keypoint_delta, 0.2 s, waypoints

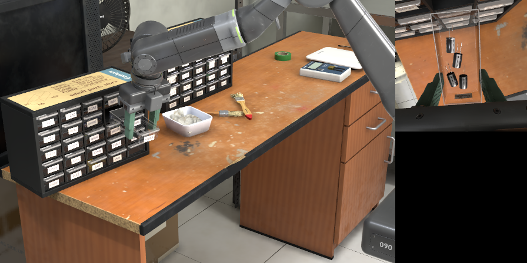R -137 601 1389, -15 97 18, 77 0 64, 55. Camera 734, 0 40 92, 100 1 0

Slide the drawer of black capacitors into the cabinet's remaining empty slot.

R490503508504500505494501496
